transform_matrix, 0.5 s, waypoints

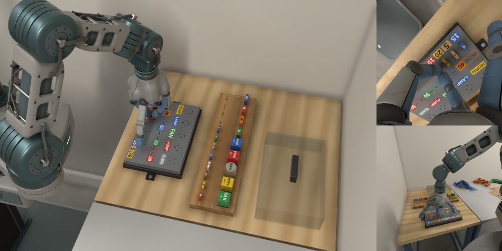R 367 231 863, 0 7 -100, 100 0 0, 0, tips 0 -9 157, 107 0 150, 0 10 157, -108 0 151. Base. Camera 675 -619 1833, -15 64 -75, 97 24 1
matrix: 0.003 1.000 0.003 0.367 0.997 -0.003 0.071 0.231 0.071 0.003 -0.997 0.863; gripper: 0.000; thumb: 0.000 -0.009 0.157; index: 0.107 0.000 0.150; middle: 0.000 0.010 0.157; ring: -0.108 0.000 0.151
base: 0.000 0.000 0.000

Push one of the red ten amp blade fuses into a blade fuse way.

matrix: 0.005 1.000 0.000 0.367 0.998 -0.005 0.065 0.229 0.065 0.000 -0.998 0.847; thumb: 0.000 -0.005 0.155; index: 0.107 0.000 0.151; middle: 0.000 0.004 0.154; ring: -0.107 0.000 0.151
